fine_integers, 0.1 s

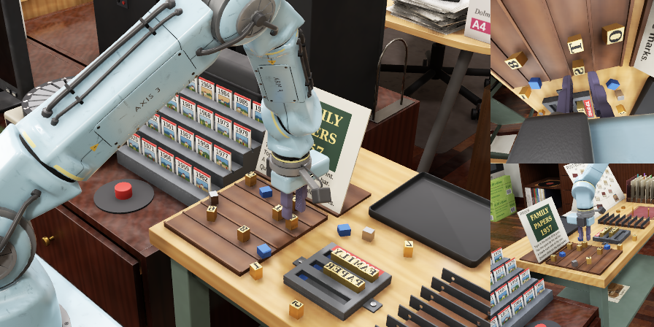R 574 -35 44, 0 0 -100, 100 -5 0, 22. Base. Camera -195 -706 769, 60 61 -53, 71 -70 -1
57361,-3453,4408,22679,21652,11,2204,0,0,0

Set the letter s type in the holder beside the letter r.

57430,-3382,3008,22670,21651,19,2204,4,10,0
